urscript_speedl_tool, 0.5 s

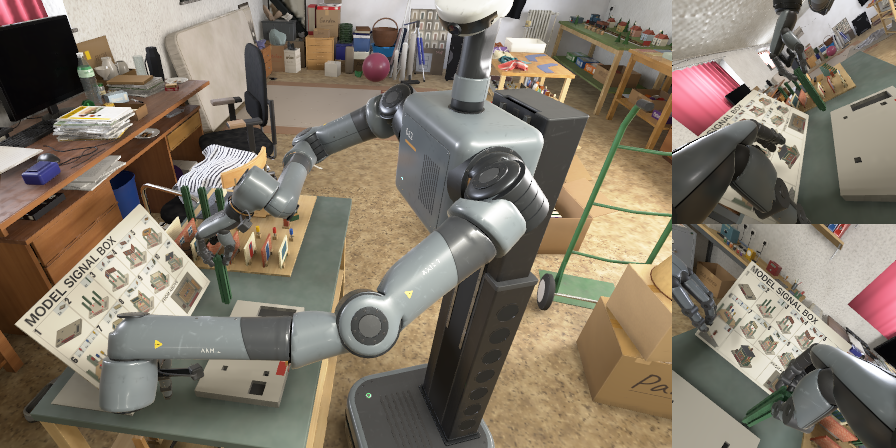R -271 605 727, -1 100 -1, -100 -1 9, 13, tips 16 32 123, 25 61 125, 6 61 124, -13 42 56. L -332 675 492, -10 96 25, 34 27 -90, 96, tips 17 13 122, 29 -106 123, 6 -107 125, -18 -107 121. Base. Camera 829, 1 57 82, 100 -1 0

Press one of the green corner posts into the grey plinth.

speedl(in_tool([0.223, -0.052, 0.062, 0.00, 0.01, -0.01]), a=5) # right
rq_move(255) # right
set_thumb([0.000, 0.000, 0.000]) # right
set_index([0.000, 0.000, 0.000]) # right
set_middle([0.000, 0.000, 0.000]) # right
set_ring([0.000, 0.000, 0.000]) # right
speedl(in_tool([0.000, 0.000, 0.000, 0.00, 0.00, 0.00]), a=5) # left
rq_move(0) # left
set_thumb([0.000, 0.000, 0.000]) # left
set_index([0.000, 0.000, 0.000]) # left
set_middle([0.000, 0.000, 0.000]) # left
set_ring([0.000, 0.000, 0.000]) # left
set_base([0.000, 0.000, 0.000])
